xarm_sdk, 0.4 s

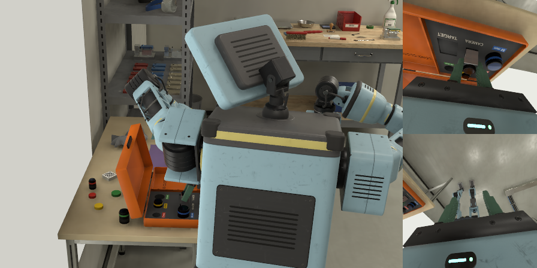R 355 -142 297, 0 0 -100, 1 -100 0, 58. L 308 304 71, -7 38 -92, -98 -18 0, 28. Base. Camera -1269 -52 1052, 89 17 -41, 20 -98 3
right.set_servo_cartesian([354.6, -141.9, 297.4, 180.0, 0.1, 0.5])
right.set_gripper_position(449)
left.set_servo_cartesian([308.2, 304.4, 71.4, 180.0, 22.6, -79.6])
left.set_gripper_position(219)
base.move(0.0, 0.0, 0.0)

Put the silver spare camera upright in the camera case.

right.set_servo_cartesian([354.6, -142.0, 297.4, 180.0, 0.1, 0.5])
left.set_servo_cartesian([308.6, 304.1, 68.8, 180.0, 22.6, -79.6])
left.set_gripper_position(184)
base.move(0.1, 0.0, 0.0)
